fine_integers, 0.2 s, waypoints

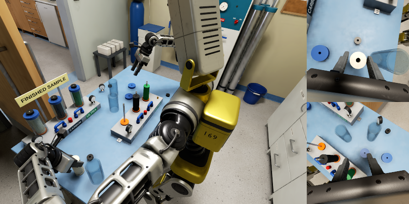R 446 -204 224, 30 36 -88, 77 -64 0, 48. L 372 342 94, 1 -47 -88, -100 -2 0, 48. Base. Camera -17 498 717, 31 -69 -66, -88 -47 8
44553,-20414,22444,-25927,-12105,-6455,4812,37175,34171,9374,19662,-19331,4886,4800,0,0,0

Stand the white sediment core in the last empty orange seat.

44555,-20406,22443,-25925,-12106,-6455,4812,37172,34165,9038,19676,-19327,4902,4800,-11,1,-1
